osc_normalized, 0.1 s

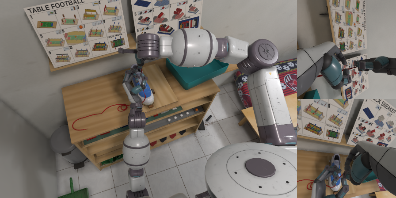R 794 72 1144, 6 11 -99, 90 -43 1, 0, tips 25 50 133, 29 64 135, 9 56 79. L 784 74 1104, 44 -74 51, -87 -50 3, 7, tips 25 -39 133, 27 -78 136, 9 -55 92. Base. Camera 176 271 1826, 51 -20 -84, -37 -93 0

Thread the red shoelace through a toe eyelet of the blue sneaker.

[0.002, 0.004, 0.018, 0.008, 0.023, 0.116, 1.00, 0.000, 0.000, 0.000, 0.000, 0.000, 0.000, 0.000, 0.000, 0.000, 0.009, 0.010, 0.009, -0.079, -0.021, -0.109, 0.88, 0.000, 0.000, 0.000, 0.000, 0.000, 0.000, 0.000, 0.000, 0.000, 0.000, 0.000, 0.000]
